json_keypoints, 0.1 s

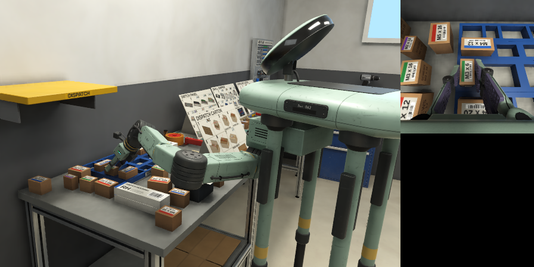R 741 328 61, 65 21 -73, 31 -95 0, 29. Base. Camera -405 926 553, 70 -67 -26, -68 -73 4
{"arm": {"points": [663.1, 303.1, 149.0, 733.5, 351.6, 61.2, 748.5, 304.8, 61.2]}, "base": [0.0, 0.0, 0.000]}

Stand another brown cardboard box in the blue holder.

{"arm": {"points": [663.0, 303.3, 146.7, 734.6, 347.7, 59.0, 747.0, 309.1, 58.9]}, "base": [-0.1, -0.2, 0.000]}
